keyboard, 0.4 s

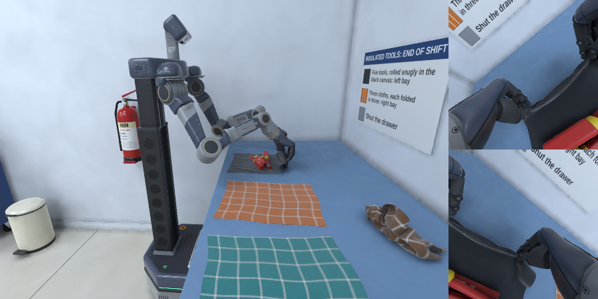R 292 402 1108, 6 100 6, 100 -6 -5, 0, tips 17 48 124, 22 56 127, 3 48 126, -12 47 122, -28 49 110. L 305 406 1299, 5 100 -8, -98 6 18, 0, tips 16 -40 124, 23 -52 126, 5 -49 124, -13 -47 122, -28 -49 109. Base. Camera 1282, -1 30 95, 100 4 0

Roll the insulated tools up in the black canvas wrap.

R> d23 f24 s2 j2 L> d21 f24 s2 j2
